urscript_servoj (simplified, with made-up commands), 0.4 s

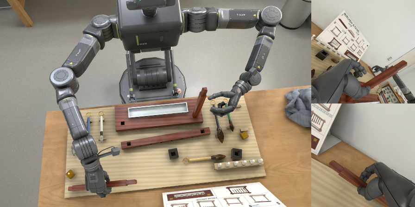R joints 111 31 -92 53 83 -57 29, 771 -243 80, 3 13 -99, 100 -4 2, 17, tips 15 30 124, 23 62 125, 7 62 125, -10 41 57, -21 40 52. L joints 130 84 -128 115 24 25 151, 505 222 169, 1 -100 -1, -100 -1 1, 34, tips 16 -22 125, 24 -71 125, 6 -71 125, -10 -40 66, -22 -40 59. Torso joints 131. Base. Camera 888 -45 1090, -41 3 -91, 11 99 -2
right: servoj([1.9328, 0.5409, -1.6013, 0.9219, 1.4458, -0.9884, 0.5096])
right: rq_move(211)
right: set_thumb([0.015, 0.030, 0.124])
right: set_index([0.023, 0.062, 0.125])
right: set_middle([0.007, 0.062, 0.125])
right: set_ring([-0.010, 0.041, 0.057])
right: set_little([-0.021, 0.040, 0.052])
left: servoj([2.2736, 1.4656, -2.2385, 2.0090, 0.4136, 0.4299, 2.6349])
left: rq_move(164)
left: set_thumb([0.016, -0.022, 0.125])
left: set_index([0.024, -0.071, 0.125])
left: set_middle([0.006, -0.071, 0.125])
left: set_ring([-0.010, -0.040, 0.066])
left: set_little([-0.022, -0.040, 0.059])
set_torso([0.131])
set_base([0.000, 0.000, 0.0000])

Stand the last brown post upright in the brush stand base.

right: servoj([1.9283, 0.7968, -1.4421, 1.2559, 1.6175, -0.8814, 0.7706])
right: rq_move(249)
right: set_thumb([0.017, 0.051, 0.118])
right: set_index([0.022, 0.051, 0.121])
right: set_middle([0.006, 0.051, 0.121])
left: servoj([2.2674, 1.4622, -2.2385, 2.0057, 0.4216, 0.4315, 2.6262])
left: rq_move(163)
left: set_thumb([0.015, -0.022, 0.125])
left: set_little([-0.021, -0.040, 0.058])
set_base([0.000, 0.000, 0.0002])
